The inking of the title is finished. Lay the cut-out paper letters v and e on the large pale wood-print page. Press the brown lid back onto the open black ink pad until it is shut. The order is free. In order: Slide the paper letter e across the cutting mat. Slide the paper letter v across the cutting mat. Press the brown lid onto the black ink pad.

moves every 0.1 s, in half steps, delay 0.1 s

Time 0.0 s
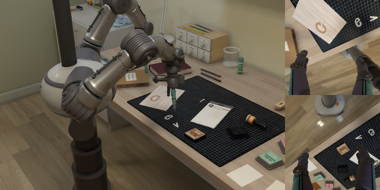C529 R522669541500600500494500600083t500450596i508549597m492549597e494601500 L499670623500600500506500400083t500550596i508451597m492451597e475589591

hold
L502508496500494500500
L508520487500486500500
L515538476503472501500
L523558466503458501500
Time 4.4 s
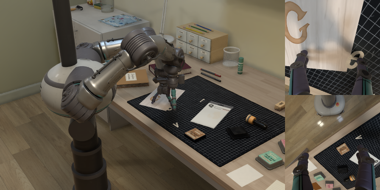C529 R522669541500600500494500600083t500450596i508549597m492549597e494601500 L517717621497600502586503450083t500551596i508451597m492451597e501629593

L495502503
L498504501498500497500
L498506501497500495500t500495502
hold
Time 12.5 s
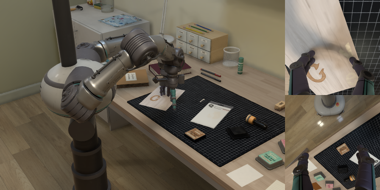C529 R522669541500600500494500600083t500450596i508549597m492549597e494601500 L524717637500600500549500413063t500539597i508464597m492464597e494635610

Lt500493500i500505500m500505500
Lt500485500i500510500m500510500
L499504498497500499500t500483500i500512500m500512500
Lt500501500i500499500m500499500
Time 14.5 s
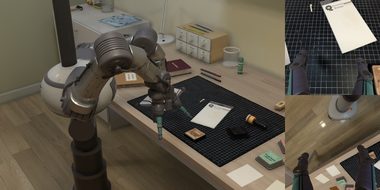C529 R506669495500600500494500600083t500450596i508549597m492549597e477591463 L539707581554576537550506414083t500550596i508451596m492451596e498622561

Re501504494 L526504398522502471500e499542469
L523506402520502472500e507556488
L518508420516500477500e506558494
L514512445512500482500e503554498
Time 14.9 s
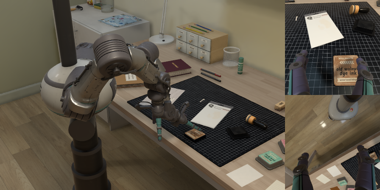C529 R506669495500600500494500600083t500450596i508549597m492549597e477591463 L544709560567558546551509415083t500550596i508451596m492451596e499633556

L508512468508500490500e503540498
L504506488504500495500
hold
hold
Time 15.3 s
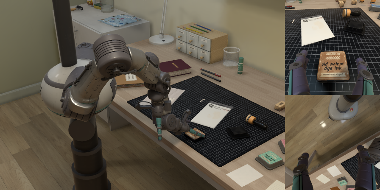C529 R506669495500600500494500600083t500450596i508549597m492549597e477591463 L545710556570552548552510415083t500550596i508451596m492451596e499639556

hold
L498512501t500496500i500504500m500504500e503512512
L496524501t500495500i500506500m500506500e505528514
L496524501t500495500e503526515
L498516501t500496500i500505500m500505500e501518509
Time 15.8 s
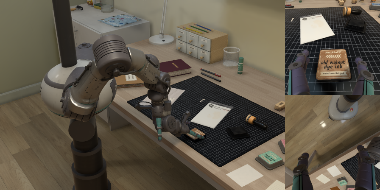C529 R506669495500600500494500600083t500450596i508549597m492549597e477591463 L545714556570552548552510415079t500546596i508455597m492455597e499643558

L500510500i500502501m500502501e501514509
L500506500t500491502i500508502m500508502e501508509
Lt500499500i500501500m500501500e502506506
Lt500497501i500503500m500503500
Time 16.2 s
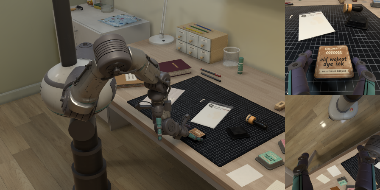C529 R506669495500600500494500600083t500450596i508549597m492549597e477591463 L545716556570553548552510415068t500540597i508460598m492461598e500646560

L500500500t500489500i500509500m500509500
Lt500500499i500500499m500500499
Lt500499499i500497499m500504499
Lt500497499m500516500
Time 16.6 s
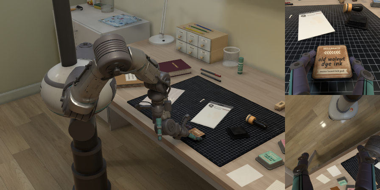C529 R506669495500600500494500600083t500450596i508549597m492549597e477591463 L545716556570552548551510415062t500537597i508465597m492463597e500646560

Lt500494499
Lt500492500
Lt500488500
Lt500485500
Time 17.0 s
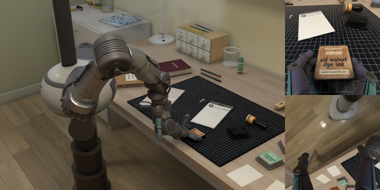C529 R506669495500600500494500600083t500450596i508549597m492549597e477591463 L545716556570552548552510415063t500538596i508460597m492468597e500646560

hold
Lt500487500m500514500
Lt500489500
hold
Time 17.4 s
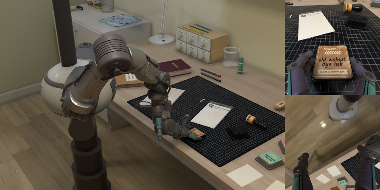C529 R506669495500600500494500600083t500450596i508549597m492549597e477591463 L545716556570552548552510415061t500535596i508460597m492465598e500646560

hold
L500490500
L500478500e506484513
L500466500e508474519
L500460500e508470519
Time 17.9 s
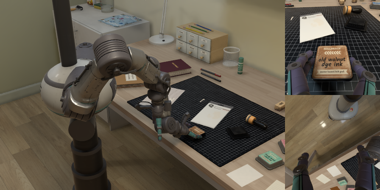C529 R506669495500600500494500600083t500450596i508549597m492549597e477591463 L545712556570553548552510415061t500535596i508460597m492465598e501642562

L500460500e507472522
L500464500e504474517
L500478500e501482509
hold
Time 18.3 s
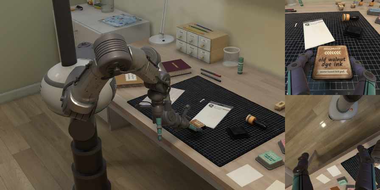C529 R506669495500600500494500600083t500450596i508549597m492549597e477591463 L545705556570553548552510415061t500535596i508460597m492465598e502637565

hold
hold
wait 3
L499502498
hold
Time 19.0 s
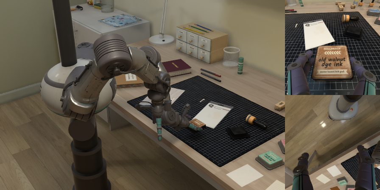C529 R506669495500600500494500600083t500450596i508549597m492549597e477591463 L545705556570553548551510415061t500535596i508460597m492465598e502637565

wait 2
L500498500
R500504500e499506498 Le499498503
R500510500e499512498 Le501500504
R498516501e499518498 Le501500504
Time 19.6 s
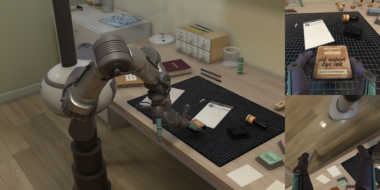C529 R506670495500600500494500600083t500450596i508549597m492549597e477592463 L545705556570553548551510415061t500535596i508460597m492465598e502637566

R498520501e499522498 Le501500504
R500524500e499526498 Le499500506
R500528500e500530500 L500496500e499502506
R500534500e500534500 Le498502508
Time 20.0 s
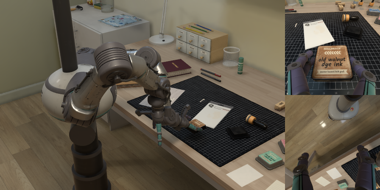C529 R506675495500600500494500600083t500450596i508549597m492549597e477598463 L545705556570553548551510415061t500535596i508460597m492465598e501638567

R500536500e498538501 Le497504509
R500538500e497540499 Le496506508
R497540499e499540498 Le494506509
R497542499e500540500 Le494508509
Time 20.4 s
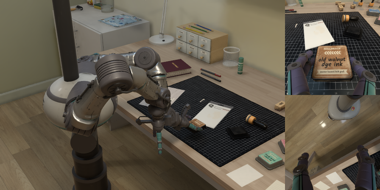C529 R506684495500600500494500600083t500450596i508549597m492549597e477607463 L545704556570553548551510415061t500535596i508460597m492465598e500640568

R500542500e501540502 Le492508510
R500542500e501542502 Le491510508
R500540500e500542500 Le491510508
R500538500e499542498 Le490512509
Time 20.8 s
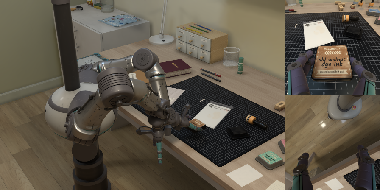C529 R506694495500600500494500600083t500450596i508549597m492549597e477616463 L545704556570553548551510415061t500535596i508460597m492465598e499642570

R500536500e499540498 L500500500e490512509
R500532500e499534498 Le491512508
R500528500e500530500 Le491510508
R500526500e500526500 Le492510506
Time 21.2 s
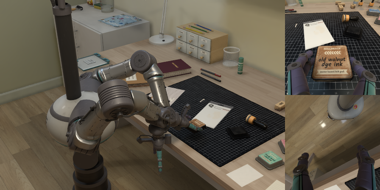C529 R506701495500600500494500600083t500450596i508549597m492549597e477624463 L545705556570553548551510415061t500535596i508460597m492465598e497644572

R498520501e500520500 L498502501e493508504
R498514501e500514500 Le495506503
R500510500e500510500
R500506500
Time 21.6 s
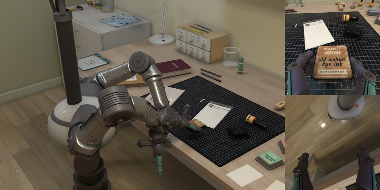C529 R506704495500600500494500600083t500450596i508549597m492549597e477627463 L545705556570553548551510415061t500535596i508460597m492465598e496646573

L500500500
hold
hold
L507482500500504500500
L523468502500510500500
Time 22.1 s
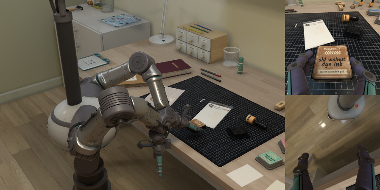C529 R506705495500600500494500600083t500450596i508549597m492549597e477627463 L545703556571553548550510414061t500535596i508460597m492465598e495645573

L560480503500524500500
L599504503500538500500
L617520506500544500500
L613524506500544500500
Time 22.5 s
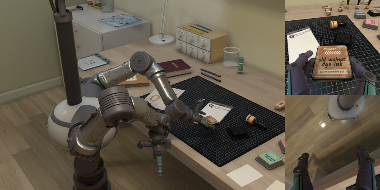C529 R506705495500600500494500600083t500450596i508549597m492549597e477627463 L564703557580553529528510405061t500535596i508460597m492465598e498650578

L587524504500534500500
L557522503500524500500
L527512501
L508504502499504498500
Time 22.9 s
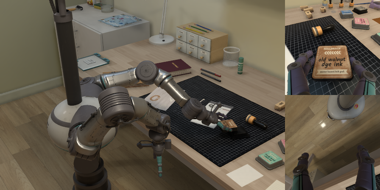C529 R506705495500600500494500600083t500450596i508549597m492549597e477627463 L578707557584553514510510401061t500535596i508460597m492465598e501659579

hold
hold
L520504501501498502500
L541510504503498501500
